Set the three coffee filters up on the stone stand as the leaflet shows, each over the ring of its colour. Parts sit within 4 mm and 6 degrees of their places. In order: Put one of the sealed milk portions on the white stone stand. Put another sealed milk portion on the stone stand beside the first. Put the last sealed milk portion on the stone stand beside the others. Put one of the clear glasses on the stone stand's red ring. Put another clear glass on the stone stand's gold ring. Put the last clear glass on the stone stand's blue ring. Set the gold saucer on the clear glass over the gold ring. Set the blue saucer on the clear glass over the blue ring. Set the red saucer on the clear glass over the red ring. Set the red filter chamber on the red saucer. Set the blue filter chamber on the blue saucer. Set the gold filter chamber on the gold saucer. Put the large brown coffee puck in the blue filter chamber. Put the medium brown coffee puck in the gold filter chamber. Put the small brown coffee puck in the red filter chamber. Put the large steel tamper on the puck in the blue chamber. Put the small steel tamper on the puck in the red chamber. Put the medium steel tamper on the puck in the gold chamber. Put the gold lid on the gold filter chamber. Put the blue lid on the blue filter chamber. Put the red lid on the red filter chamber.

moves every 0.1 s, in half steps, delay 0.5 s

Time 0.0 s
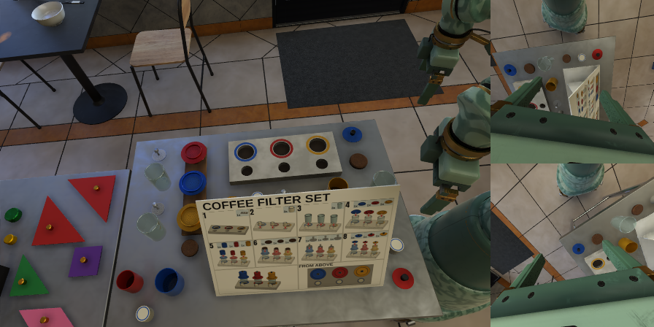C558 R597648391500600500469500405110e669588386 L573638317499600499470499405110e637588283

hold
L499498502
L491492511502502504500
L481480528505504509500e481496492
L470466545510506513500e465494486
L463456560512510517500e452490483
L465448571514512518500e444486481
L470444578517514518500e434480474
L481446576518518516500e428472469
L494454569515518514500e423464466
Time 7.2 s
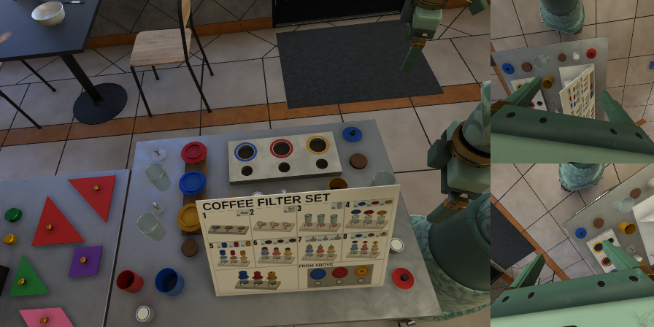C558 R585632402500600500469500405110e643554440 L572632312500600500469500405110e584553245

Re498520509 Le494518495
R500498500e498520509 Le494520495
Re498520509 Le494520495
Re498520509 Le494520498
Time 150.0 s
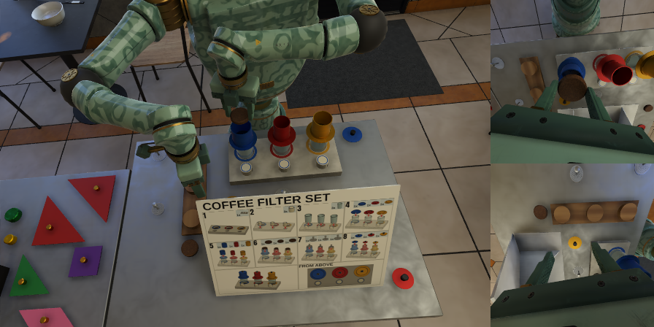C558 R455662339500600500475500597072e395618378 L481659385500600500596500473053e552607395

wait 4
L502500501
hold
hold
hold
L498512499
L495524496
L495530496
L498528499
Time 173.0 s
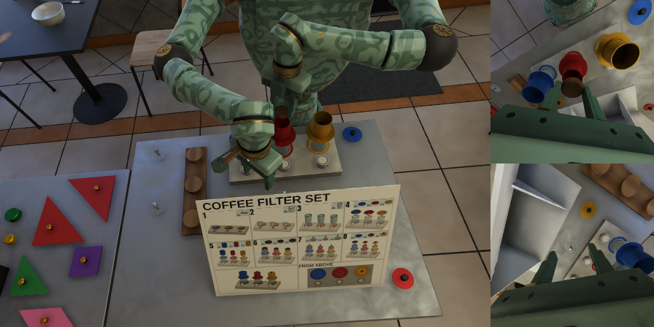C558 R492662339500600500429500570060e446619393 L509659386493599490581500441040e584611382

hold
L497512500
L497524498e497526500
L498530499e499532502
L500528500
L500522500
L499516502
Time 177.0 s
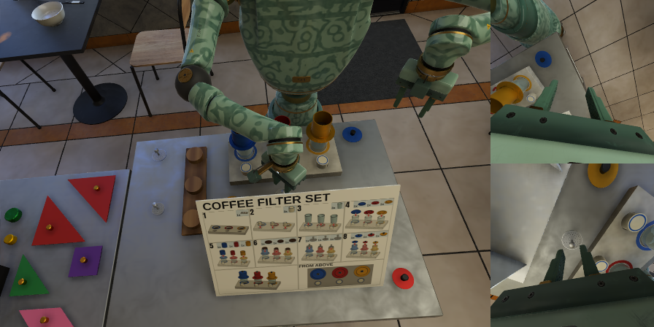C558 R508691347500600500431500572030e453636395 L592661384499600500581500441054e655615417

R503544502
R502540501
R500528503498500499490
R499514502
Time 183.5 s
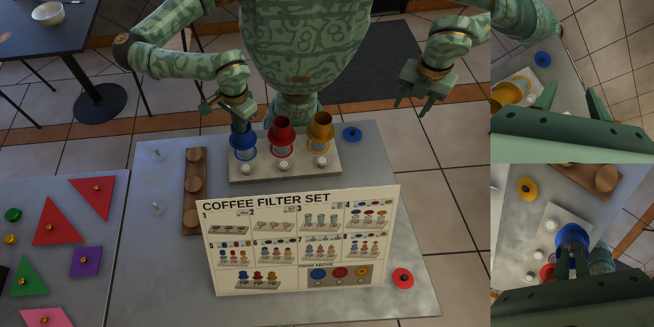C558 R480672384500600500431500572012e414623414 L592661384500600500581500441054e655615417

R500498500
R500486500
R497470500
R488458493
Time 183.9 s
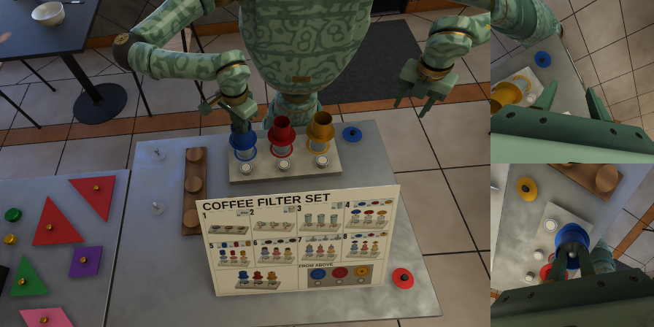C558 R480672384500600500431500572021e414623414 L592661384500600500581500441054e655615417

R472456484500500500503
R445472467
R422492454500500500504
R408510446
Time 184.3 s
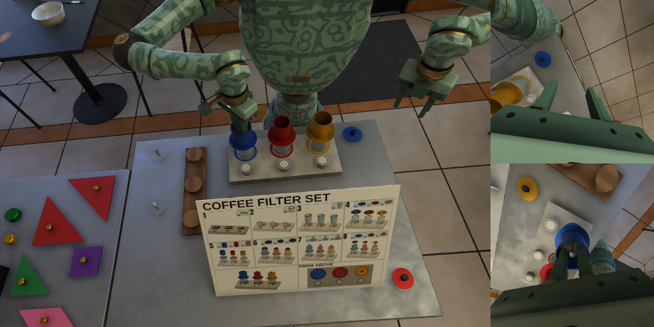C558 R480672384500600500431500572018e414623414 L592661384500600500581500441054e655615417

R406520445500500500504
R406526445
R406528445
R407530443
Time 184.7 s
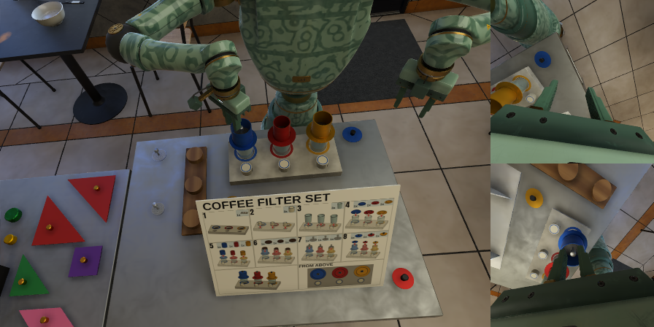C558 R474664380500600500431500572021e411618416 L592661384500600500581500441054e655615417

R407532443
R409536444
R409538444
R409540444
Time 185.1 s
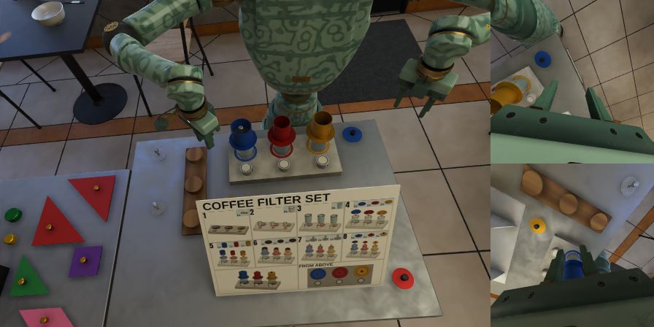C558 R455667369501600501431500572029e406621422 L592661384500600500581500441054e655615417

R412542447
R423548453
R438550462498500503500
R462546478
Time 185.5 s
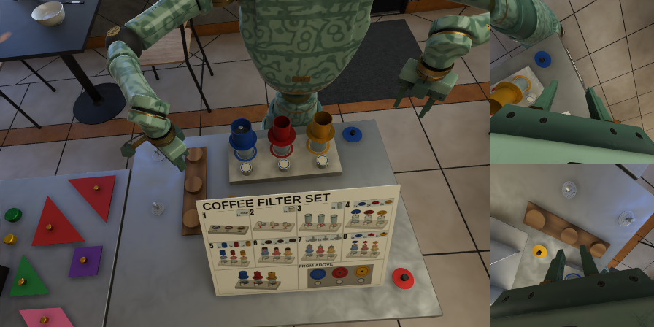C558 R435674356501600501431500572029e407625423 L592661384500600500581500441054e655615417

R483536489
R495522496
R501508498
hold
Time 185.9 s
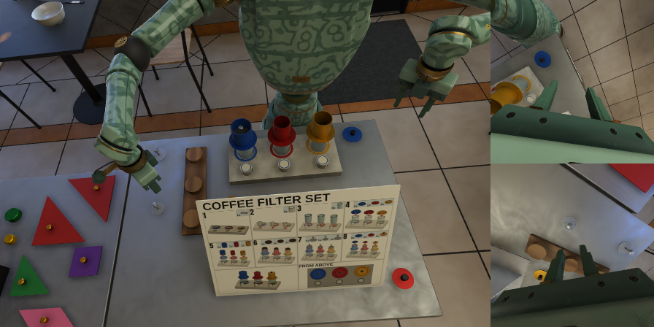C558 R419682346501600501431500572029e412629417 L592661384500600500581500441054e655615417

hold
R500500500
hold
hold
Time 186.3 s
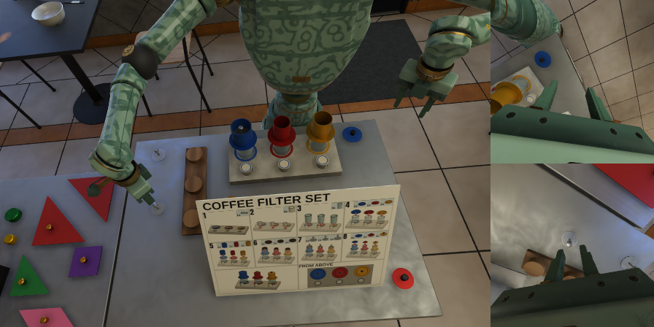C558 R412691342500600501431500572029e416632414 L592661383500600500581500441054e655615417

hold
R503508500
R505520496
R505534496
R504544498
R503540500
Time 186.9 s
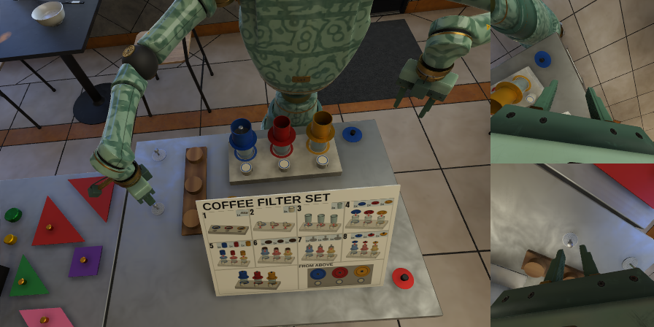C558 R412691341500600500431500572029e416632414 L592661383500600500581500441054e655615417

R500526500500500500490
R500514500
hold
hold
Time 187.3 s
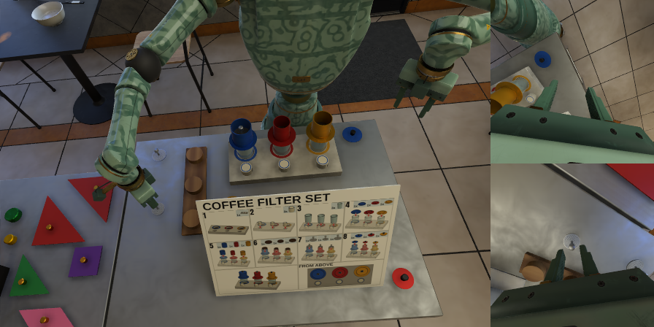C558 R413697341500600500431500572029e418634413 L592661383500600500581500441054e655615417

R499498502500500500489
hold
R500500500
hold
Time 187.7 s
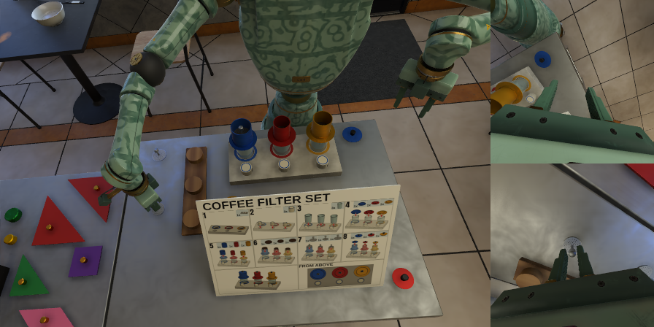C558 R413702341500600500431500572019e420637412 L592661384500600500581500441054e655615417

R500500500500500500495
hold
hold
R502486501
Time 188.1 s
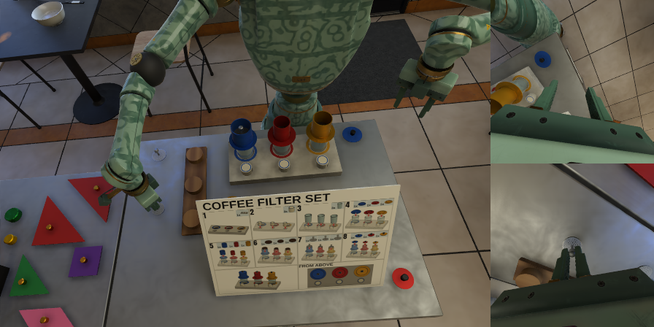C558 R413702341500600500431500572012e420637412 L592661384500600500581500441054e655615417

R506470502
R520450510
R538440519
R559436528500500500500
R577438534
R586440539501500498500
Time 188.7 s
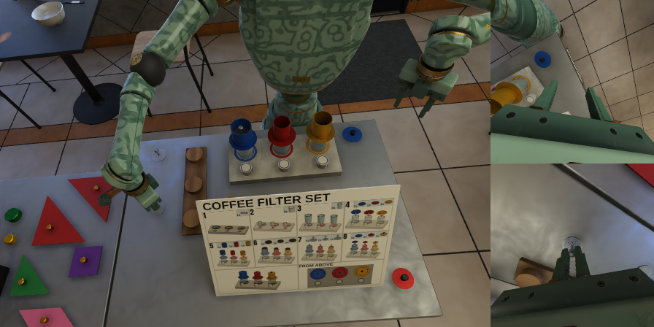C558 R413701341500600500431500572012e420637412 L592661383500600500581500441054e655615417

R586442539
R586442539
R588444540
R588444540
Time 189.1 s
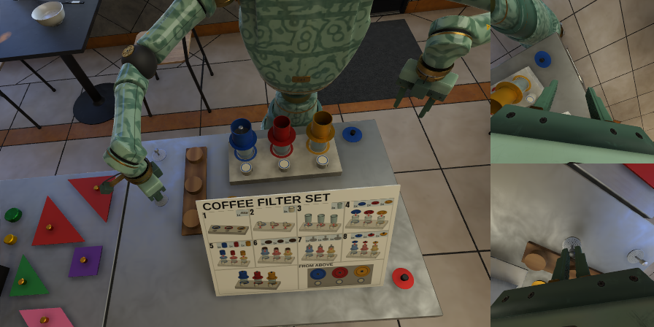C558 R419691343499600500431500572012e414633417 L592661384500600500581500441054e655615417

R589444539
R591446540
R591448540
R591448540
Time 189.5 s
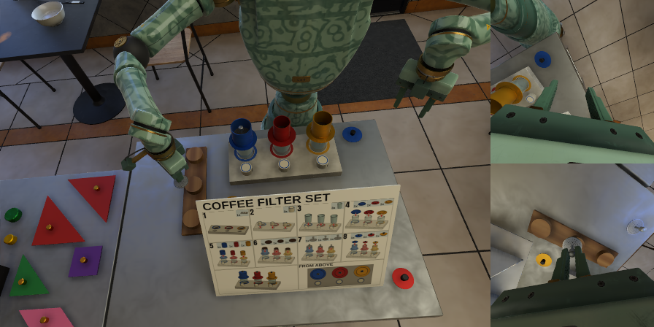C558 R436679351499600499431500572012e410629419 L592661384500600500581500441054e655615417

R591448540
R594454542
R595460544
R598468543
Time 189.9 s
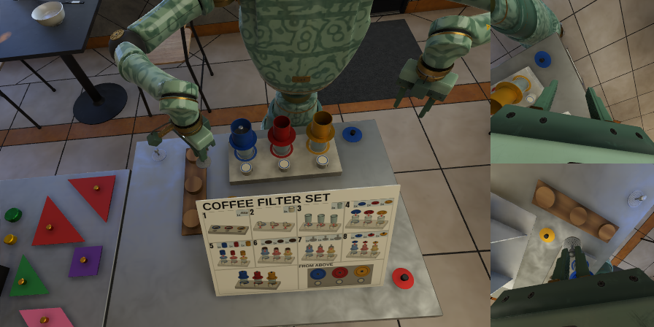C558 R457666361499600499431500572012e411622417 L592661384500600500581500441054e655615417

R600474544
R600478544
R595482544
R580492537
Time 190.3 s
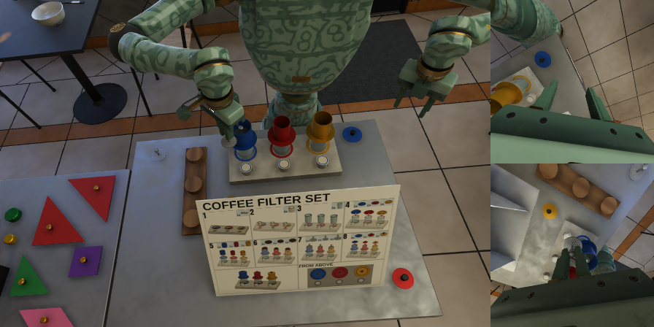C558 R475656370499600499431500572012e417614410 L592661384500600500581500441054e655615417

R564504529
R538518517
R517524508
R505518504
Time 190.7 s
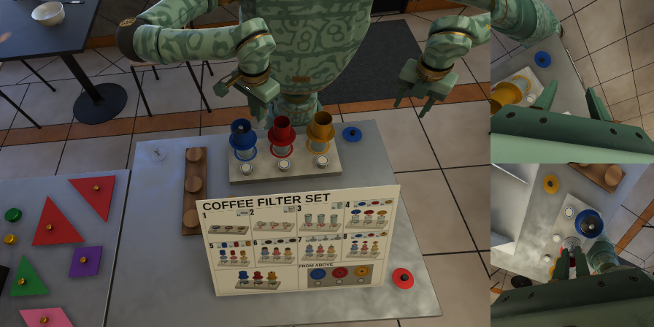C558 R496650379499600500431500572012e428606402 L592661383500600500581500441054e655615417

R500508503
hold
R500500500
hold
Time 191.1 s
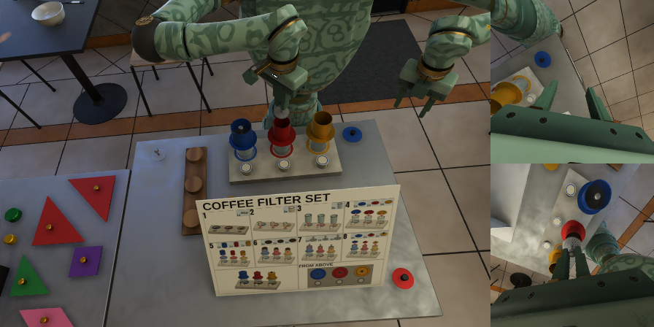C558 R509651385499600500431499572012e438604396 L592661384500600500581500441054e655615417

hold
hold
R498512503e494518501
R496524505
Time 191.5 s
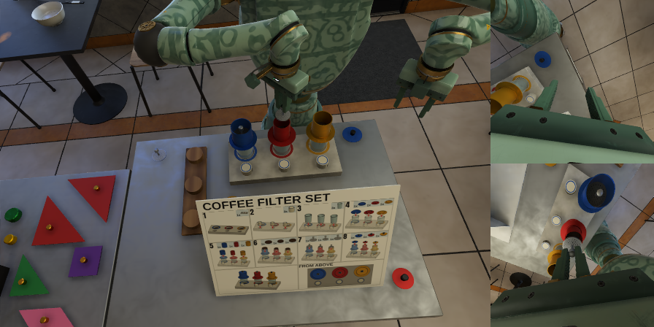C558 R510654386500600500431500572012e438606396 L592661384500600500581500441054e655615417

R496530505
R498528503
R499522504
R500516503
R499512502
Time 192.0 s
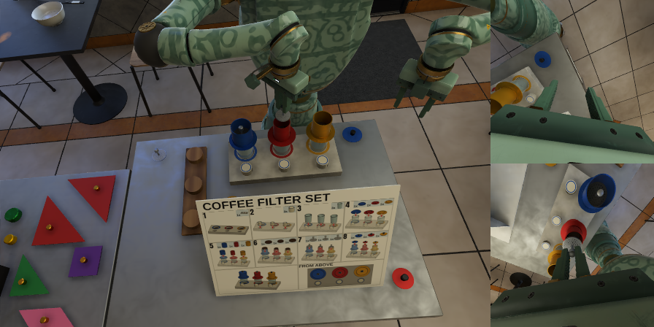C558 R510655386500600500431500572012e438607396 L592661384500600500581500441054e655615417

R500512500
R500516500
R499520502
R499526502
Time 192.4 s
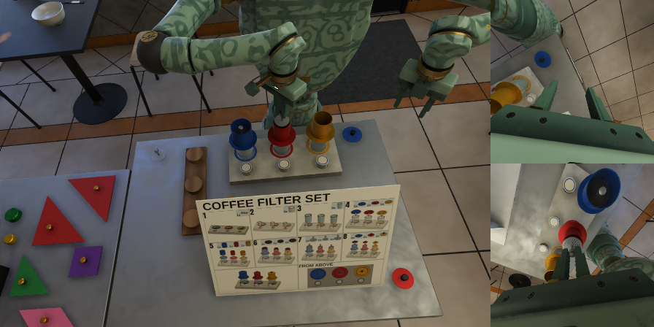C558 R509661386500600500431500572012e438612396 L592661384500600500581500441054e655615417

R499528502
R500528500
R502524501
R502518501
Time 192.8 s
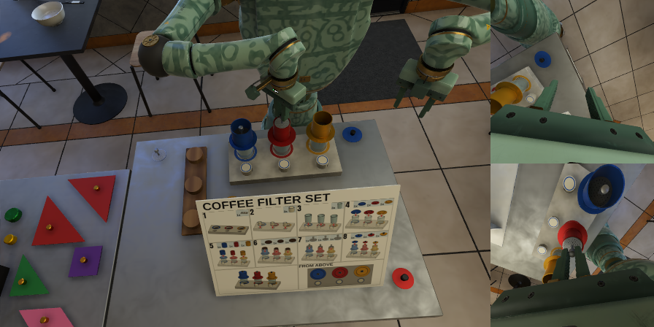C558 R509664386500600500431500572012e438615396 L592661384500600500581500441054e655615417

R499510502
R499504502
hold
hold
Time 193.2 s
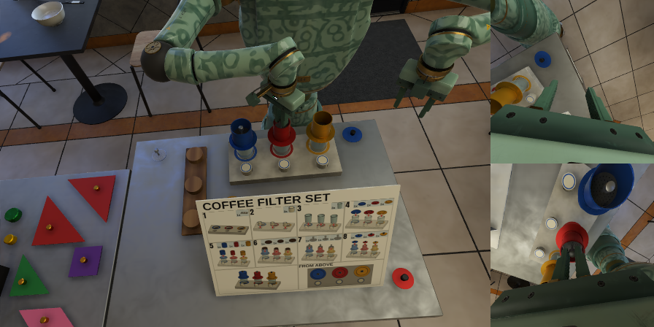C558 R509670386500600500431500572012e437619397 L592661384500600500581500441054e655615417

R500500500500500500510
R500500500500500500506
hold
R499500502500500500497
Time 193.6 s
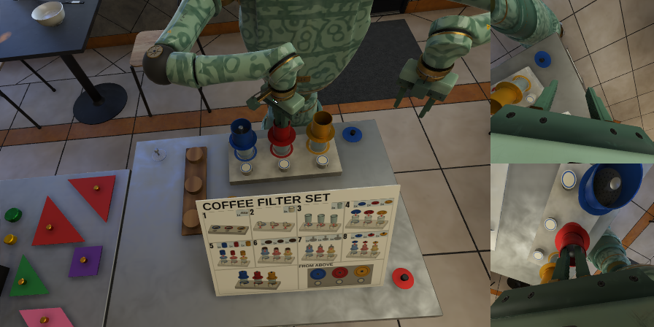C558 R509672386500600500431500572012e437621397 L592661384500600500581500441054e655615417

hold
hold
R502492501
R500478500
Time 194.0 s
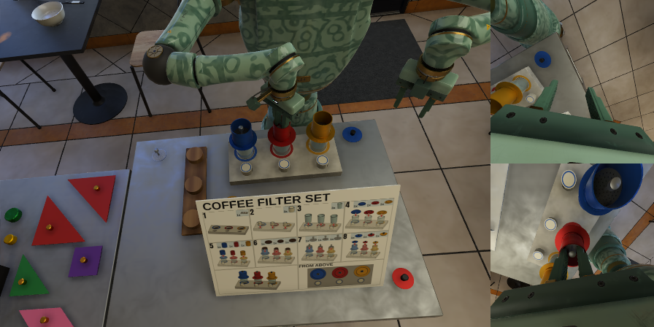C558 R509672386500600500431500572018e437621397 L592661384500600500581500441054e655615417

R492464501
R478454503500500500503
R452458503500500500506e456478521
R421472504
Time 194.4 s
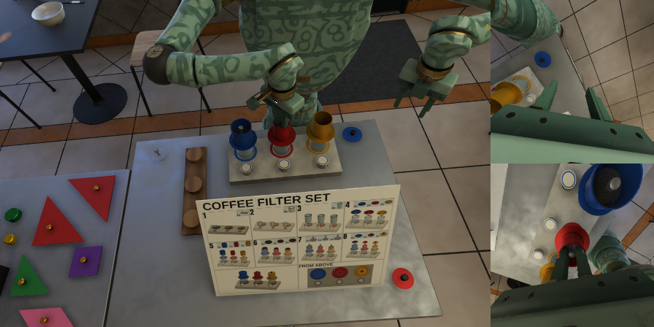C558 R509672386500600500431500572015e437621397 L592661384500600500581500441054e655615417

R398486507500500500504
R390492508
R387494509502500501504
R387496509502500501500
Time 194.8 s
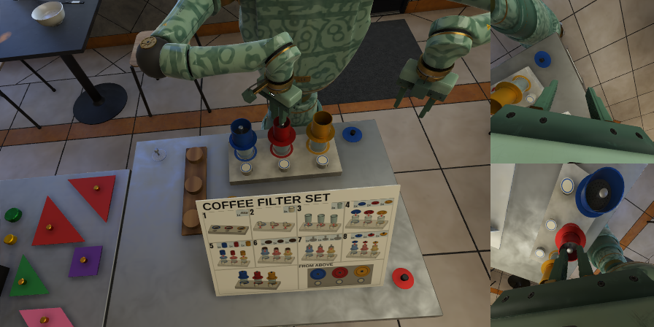C558 R506665386500600500431500572022e435616397 L592661383500600500581500441054e655615417

R387504509
R388514507
R390524508
R391532507
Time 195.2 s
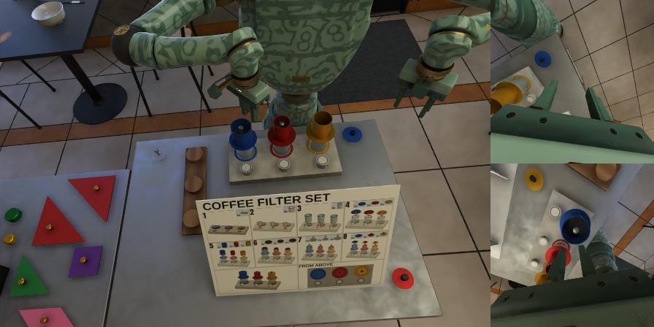C558 R485662387501600499431501572030e418615408 L592661384500600500581500441054e655615417

R393538508
R394540506
R394540506
R395540507
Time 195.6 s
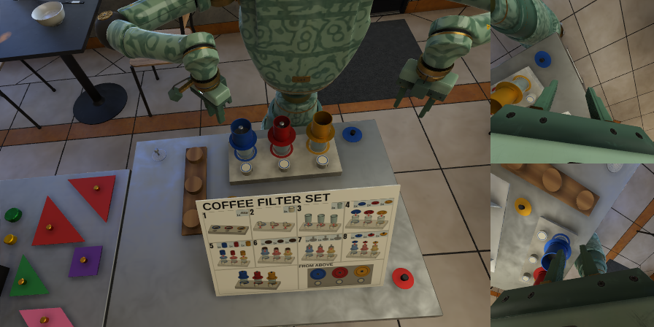C558 R462663388501600500431501572029e403616427 L592661384500600500581500441054e655615417

R397542509
R398544507
R404546506
R417550506
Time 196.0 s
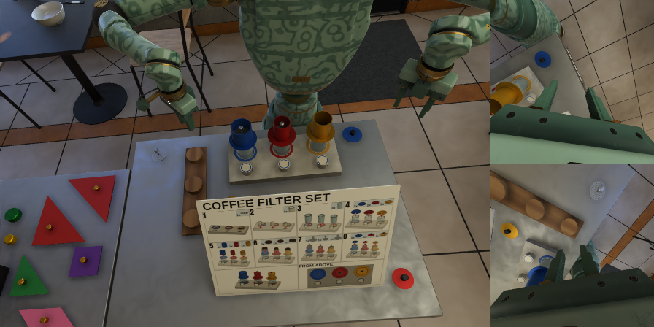C558 R439671389501600500431500572029e395618445 L592661384500600500581500441054e655615417

R441548505499500502500
R470540502
R492526501
R500514500
